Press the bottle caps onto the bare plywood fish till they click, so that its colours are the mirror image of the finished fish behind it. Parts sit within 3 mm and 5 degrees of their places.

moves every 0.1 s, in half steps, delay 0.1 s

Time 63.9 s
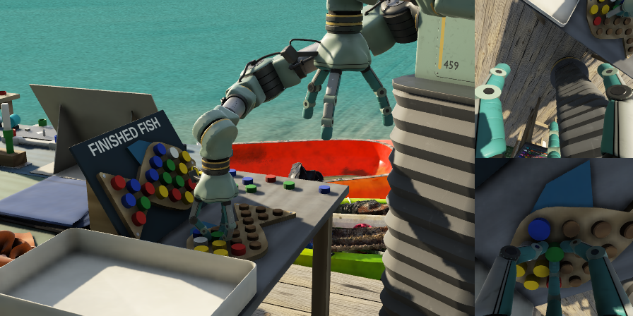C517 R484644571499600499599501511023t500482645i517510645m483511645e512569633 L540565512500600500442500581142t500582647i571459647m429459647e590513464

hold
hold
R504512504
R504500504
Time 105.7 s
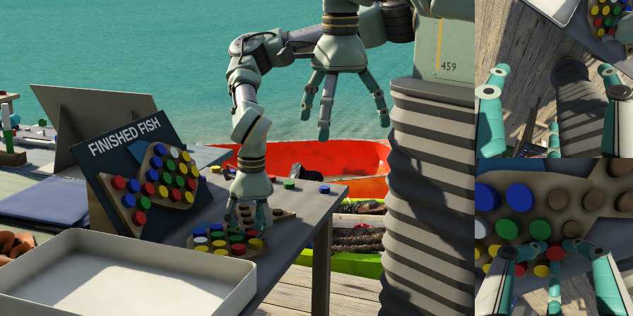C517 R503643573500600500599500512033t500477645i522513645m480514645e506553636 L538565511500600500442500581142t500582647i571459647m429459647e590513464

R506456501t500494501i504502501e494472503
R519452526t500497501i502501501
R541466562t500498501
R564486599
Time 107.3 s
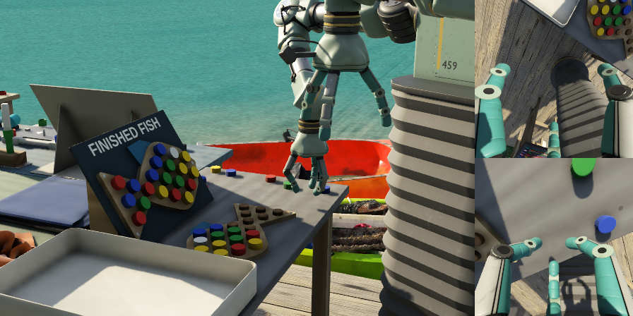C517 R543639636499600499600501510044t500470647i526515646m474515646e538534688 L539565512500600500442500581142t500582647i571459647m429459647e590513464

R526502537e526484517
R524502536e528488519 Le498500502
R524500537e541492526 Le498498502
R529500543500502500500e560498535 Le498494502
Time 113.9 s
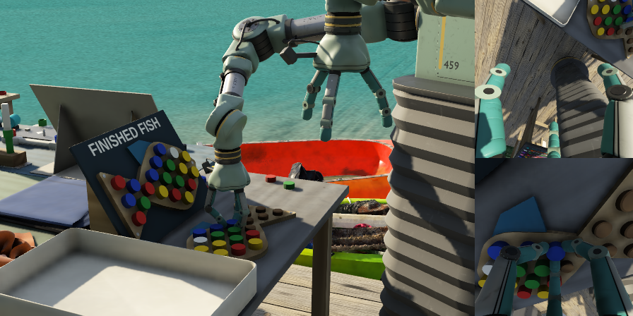C517 R491643588504600498599497512024t500482645i519512645m484512646e507545645 L539565511500600500442500581142t500582647i571459647m429459647e590512464

R506492499t500498500i502501500m498501500
R506486499t500497500i503502500m497502500
R506468499t500490501i506503501m492503500
R505452506500502500500m493502500
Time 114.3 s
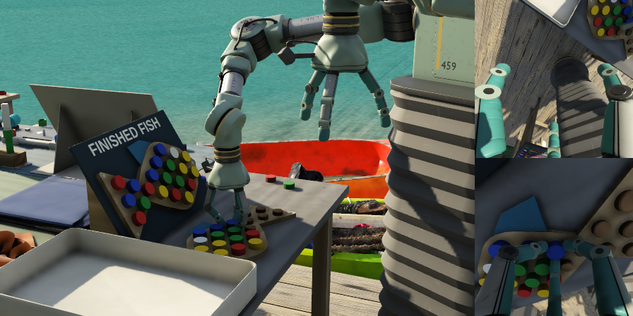C517 R492642588504600498599496512031t500479645i522514646m481514646e507544646 L539565511500600500442500581142t500582647i571459647m429459647e590512464

R510454535500508500500t500493501i503501500
R518472574502518500500t500497501i501500501
R525488610502528502500
R525494630502532502500
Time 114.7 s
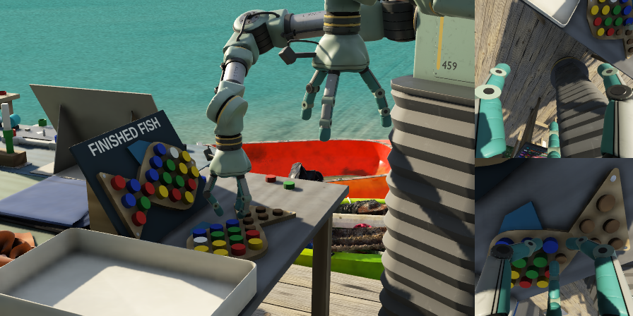C517 R493636596504600498600496506044t500470646i526515647m475515646e512540657 L539565511500600500442500581142t500582647i571459647m429459647e590512464

R520496639500534502500m499500501
R514498641500534500500
R506500640502534500500
R500500639502536502500
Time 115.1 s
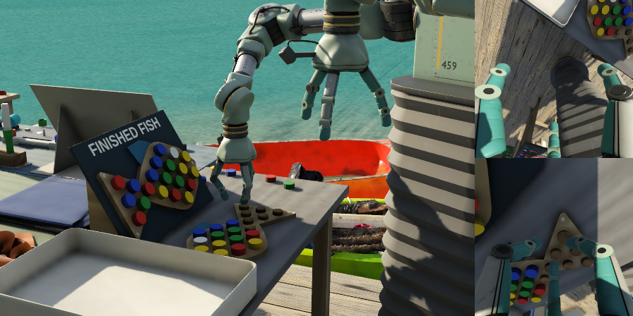C517 R496636623503600498599497483045t500470647i526515647m473516647e524537675 L539565512500600500442500581142t500582647i571459647m429459647e590512464

R491500638502536502500
R487500638502536502500
R482502639502534502500
R478502639502534502500
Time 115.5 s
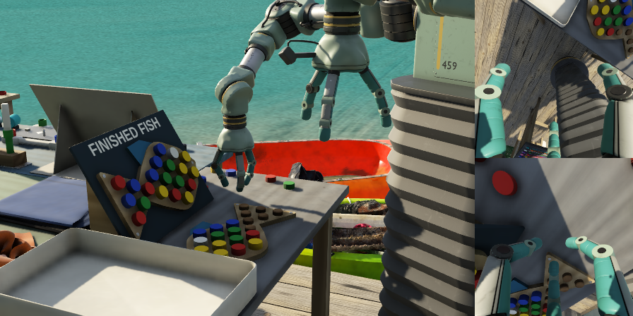C517 R494637644502600499594498465045t500470647i526515647m473516647e534534685 L539565511500600500442500581142t500582647i571459647m429459647e590512464

R473502638502534502500
R469502636502534502500
R467504637502534502500
R465504637502534502500
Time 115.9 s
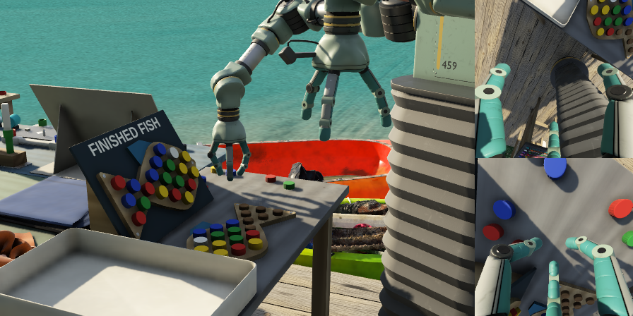C517 R489638668501600499584499447045t500470647i526515647m473516647e538532688 L539565512500600500442500581142t500582647i571459647m429459647e590512464

R465506635500534502500
R464506629500534502500
R469506614502530502500
R474506590502524502500
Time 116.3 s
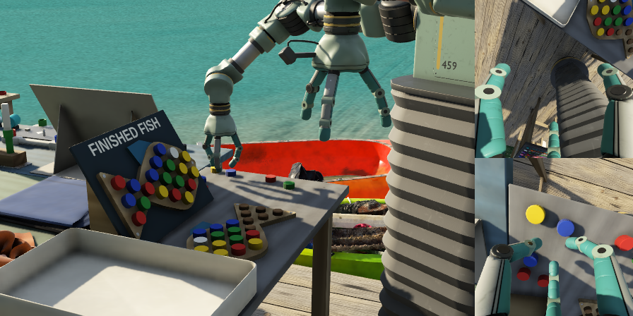C517 R482640691500600499572499430045t500470647i526515647m473516647e535535686 L539565511500600500442500581142t500582647i571459647m429459647e590512464

R486502554502514502500
hold
R502496504
hold
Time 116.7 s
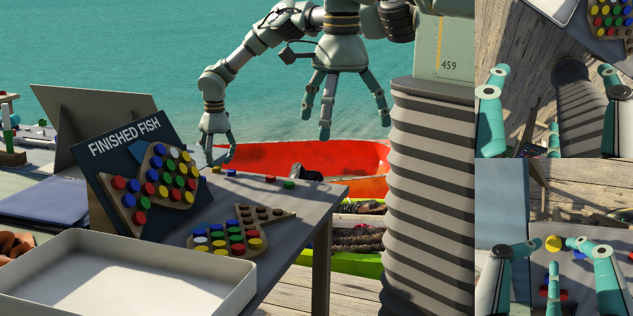C517 R479641700500600500566500425045t500470647i526515647m473516647e533537683 L538565511500600500442500581142t500582647i571459647m429459647e590512464

hold
hold
hold
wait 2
R504494496
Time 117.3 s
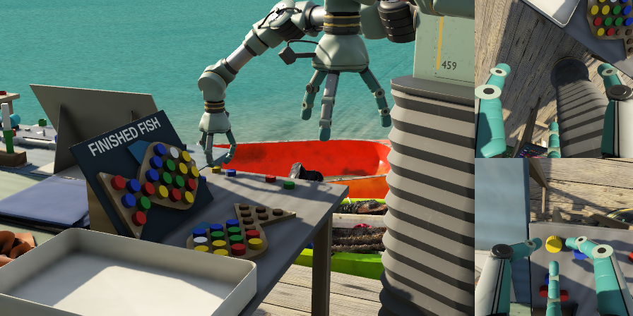C517 R479641700500600500566500425045t500470647i526515647m473516647e533537684 L539565511500600500442500581142t500582647i571459647m429459647e590512464

hold
hold
R502496500
hold
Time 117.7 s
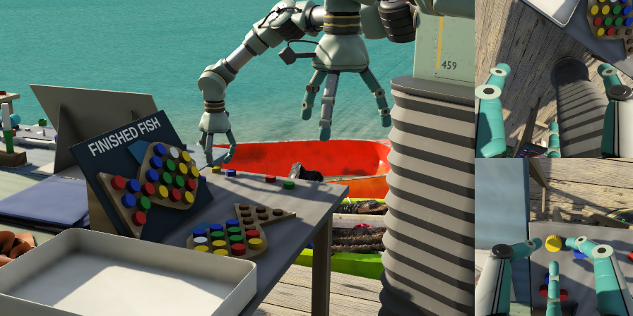C517 R479640700499600500566500425045t500470647i526515647m473516647e533537684 L539565511500600500442500581142t500582647i571459647m429459647e590512464

R502506500t500505500i495497500m505497500
R504524500
R504532500500502500500t500505500i495497499m505497499
R504526500t500505500i495497499m505497499
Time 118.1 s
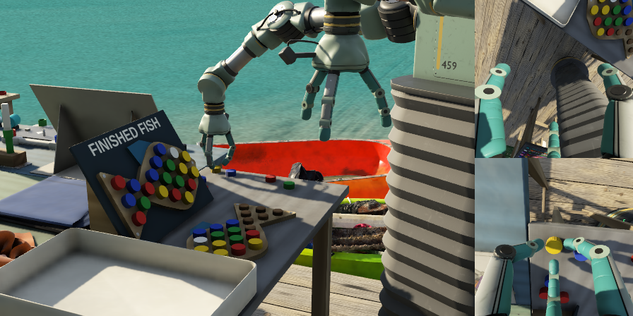C517 R479644700500600500566500425035t500475647i522513647m478513647e531540682 L539565511500600500442500581142t500582647i571459647m429459647e590512464

Rt500505500i495497500m505497500
Rt500505500
R504496498t500502500i499499500m501499500
Rt500508496i489494494m511493494
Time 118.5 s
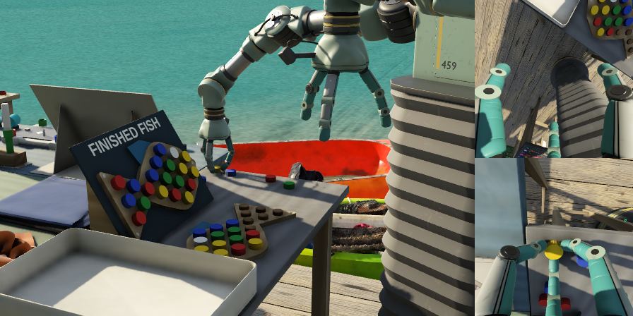C517 R479646700500600500565500424027t500479647i519511647m481511647e530541681 L539565511500600500442500581142t500582647i571459647m429459647e590512464

R504484498t500517491i478487486m522487486
R502460498t500524486i471483479m529483479
R507448477500494500500t500523488i472484481m528484481
R519454435500484500500t500522488
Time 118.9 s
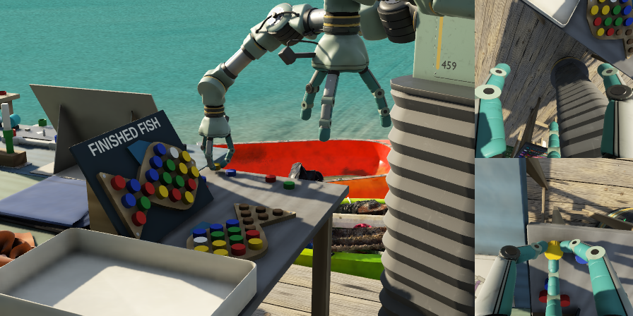C517 R479641700500600500566500424023t500481645i516510645m482510645e532538683 L538565511500600500442500581142t500582647i571459647m429459647e590512464

R528470394500474500500
R532480370500468500500m528485481
R531486364500468500500
R531490362500466500500
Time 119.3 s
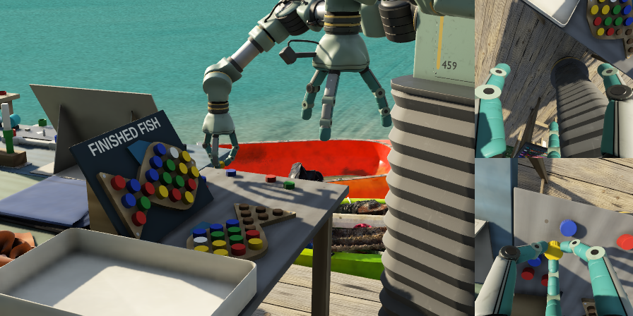C517 R484637680500600500577500436023t500481645i516510645m482510645e538533688 L539565511500600500442500581142t500582647i571459647m429459647e590512464

R533492361500466500500
R533492361500466500500i474483482
R533492363500468500500
R533492363498468500500
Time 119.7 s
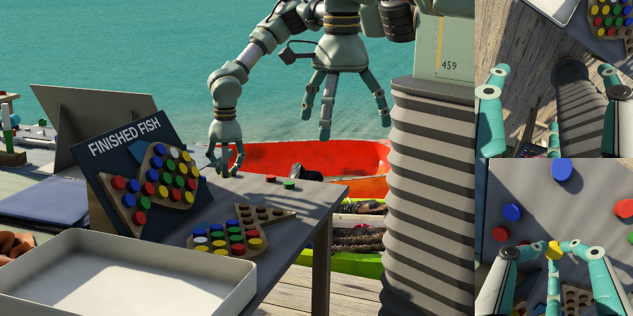C517 R489637656500600501588501453023t500481645i517510645m483510645e536533686 L539565511500600500442500581142t500582647i571459647m429459647e590512464

R531494362498466500500
R531496362498466498500
R529496362500466498500e441526442
R529496362500468500500e438524435
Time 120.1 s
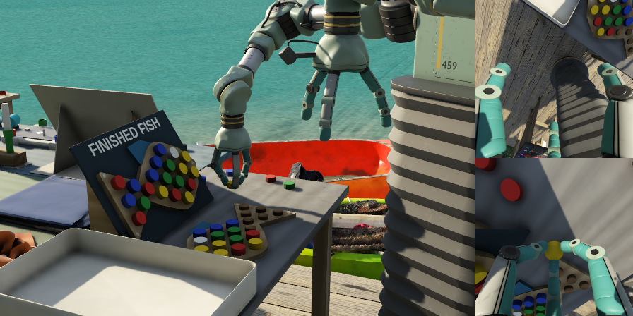C517 R494636633500600500596500472023t500481645i517510645m483510645e528537680 L539565511500600500442500581142t500582647i571459647m429459647e590512464

R529496362500468500500
R529498362500468500500
R527500362500466500500
R525500362500466500500
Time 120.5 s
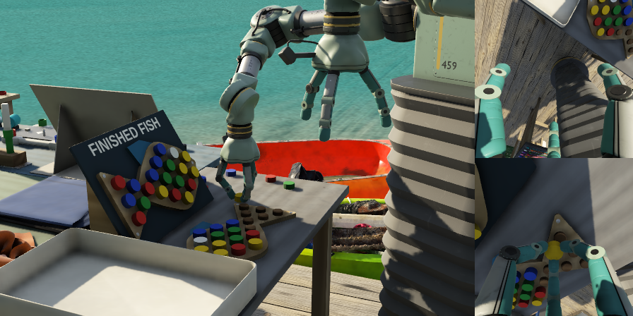C517 R498636609500600500600500491023t500481645i517510645m483510645e518542666 L539565511500600500442500581142t500582647i571459647m429459647e590512464

R523502367498468500500
R524504373498470500500e447522389
R519506399500476500500e459514408
R513502440e475506440
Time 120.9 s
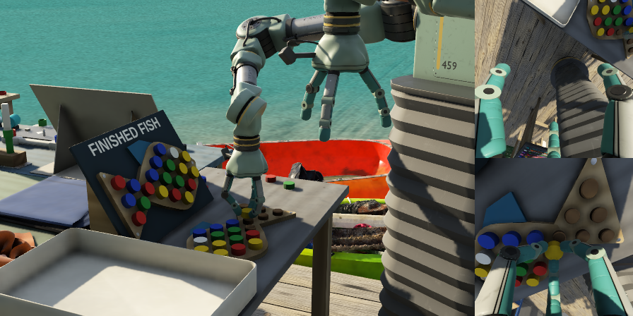C517 R502638587500600500600500510023t500481645i517510645m483510645e509546649 L539565511500600500442500581142t500582647i571459647m429459647e590512464

Re491504477
Rm529486481
hold
hold
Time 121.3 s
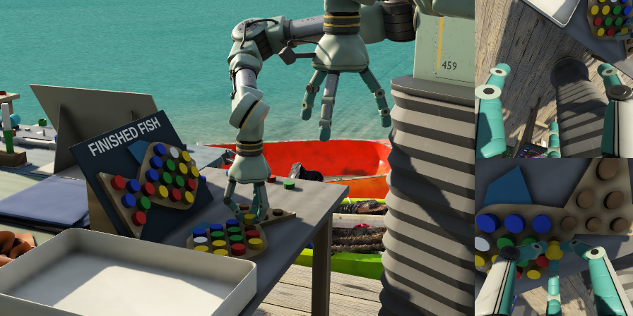C517 R502638584500600500599500512023t500481645i517510645m483510645e508546646 L539565512500600500442500581142t500582647i571459647m429459647e590512464

hold
R502510498
R502522498
R502532500
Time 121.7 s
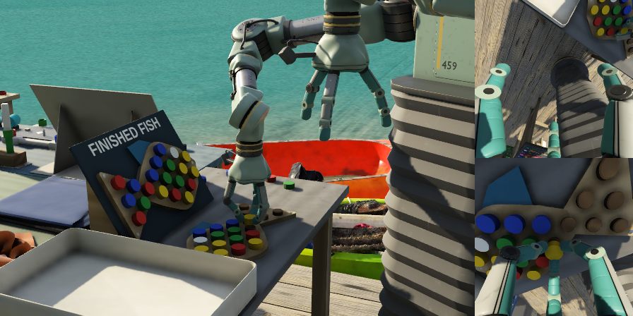C517 R502639584500600500599500512023t500481645i517510645m483511645e508547646 L539565511500600500442500581142t500582647i571459647m429459647e590512464

R502534502
R502536502
R502538500i472484481m527484481
R504534500
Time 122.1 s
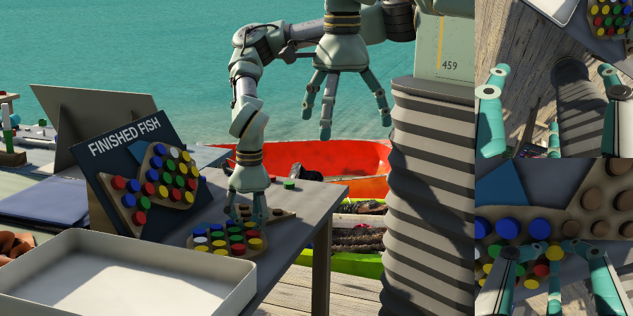C517 R502644584500600500599500511023t500482645i518510645m484511644e508550645 L539565512500600500442500581142t500582647i571459647m429459647e590512464

R502530502
R502530502
hold
hold
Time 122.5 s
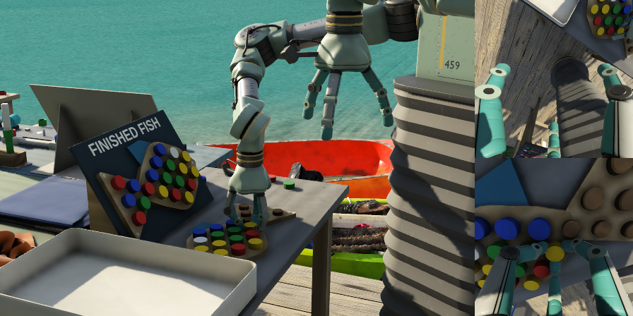C517 R502644584499600500599501511023t500482644i518510644m485512644e508550644 L539565511500600500442500581142t500582647i571459647m429459647e590512464

R504512502t500515492i478487488m520486488
R504496502t500505498i492495497m507495497
R504492502t500499500i500500501m500500501
R502492502t500498500i501501500m499501500
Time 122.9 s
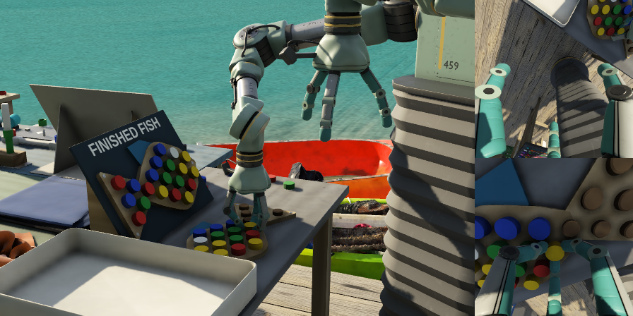C517 R502643584500600500599500512025t500481645i519511645m483512645e508549644 L538565511500600500442500581142t500582647i571459647m429459647e590512464

R504492502t500497500i502501500m498501500
R504486502t500496500i503501500m497501500
R504468500t500493501i505503501m493502501
R505452507t500493501m493502501
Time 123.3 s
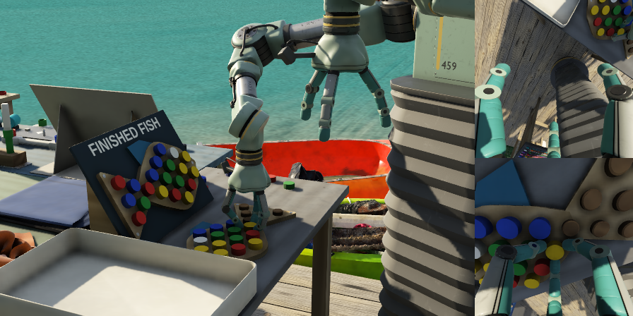C517 R502642584500600500599500512034t500476645i523513646m480514645e508549645 L539565511500600500442500581142t500582647i571459647m429459647e590512464

R511456541t500495501
R518472587t500497501m497501501
R524488622t500498501
R527496636i501501500
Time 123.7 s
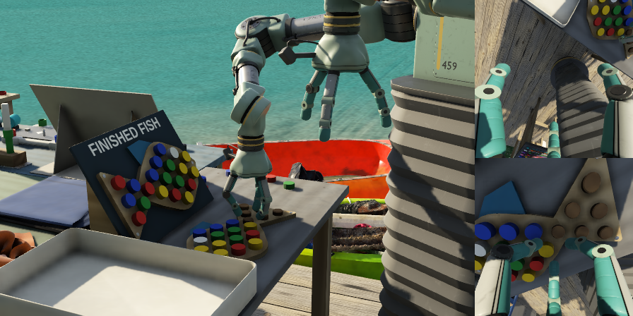C517 R504636595500600500599500512043t500470646i525515646m474515646e513544657 L538565511500600500442500581142t500582647i571459647m429459647e590512464

R530498640500502500500
R530500638
R528500638
R527502636
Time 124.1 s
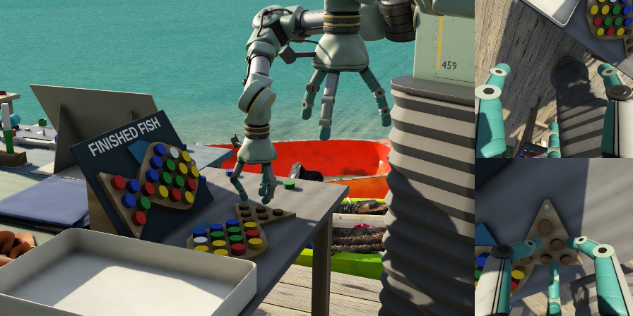C517 R508637619500600500599500511044t500470647i526515646m474516647e525539676 L539565512500600500442500581142t500582647i571459647m429459647e590512464

R528504638
R530504638500502500500
R528504640
R528504638e577464554
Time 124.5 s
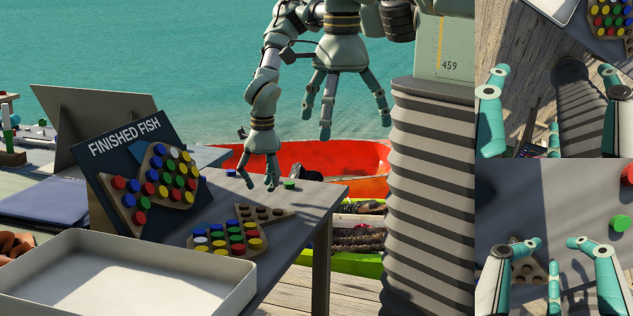C517 R513638643500600500599500510044t500470647i526515646m474516647e540532689 L539565511500600500442500581142t500582647i571459647m429459647e590512464

R528506638e572470546
R527508636500502500500
R527510630
R523512618
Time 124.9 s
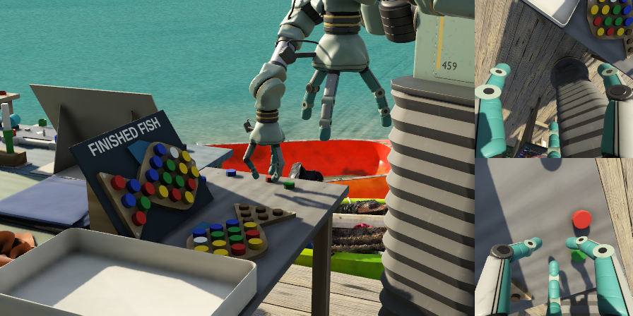C517 R517639667500600499600500509044t500470647i526515646m474516647e552526696 L539565512500600500442500581142t500582647i571459647m429459647e590512464

R517508581
hold
hold
hold
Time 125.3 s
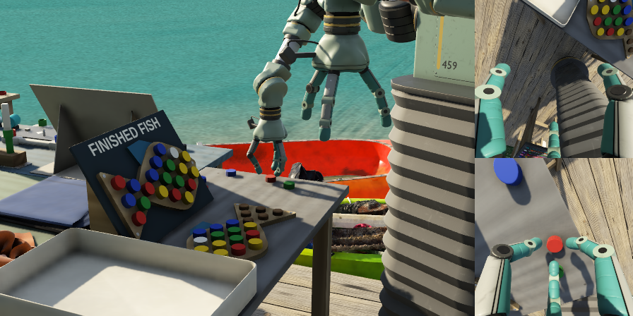C517 R519641678500600499600500509044t500470647i526515646m474516647e555524698 L539565512500600500442500581142t500582647i571459647m429459647e590512464

hold
R504516498502500502500t500504500i497498500m503497500
R506530499t500505500i496498500m504497500
R506532499t500505500i496498500m504497500
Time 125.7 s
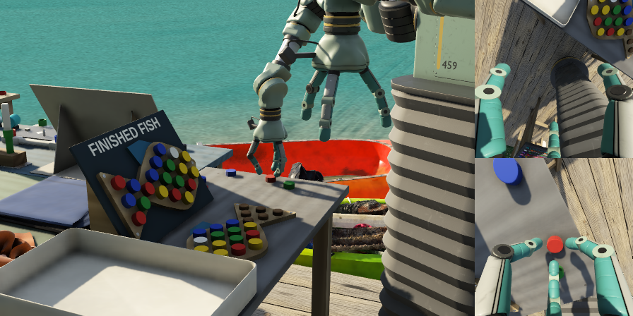C517 R519643677499600500600500509039t500473647i524514646m476514647e553526697 L539565511500600500442500581142t500582647i571459647m429459647e590512464

R504516500500502500500t500505500i496498500m504498500
R502504500t500505500i496498500m504498500
Rt500505500i496498500m504498500
Rt500505500i496498500m504497500
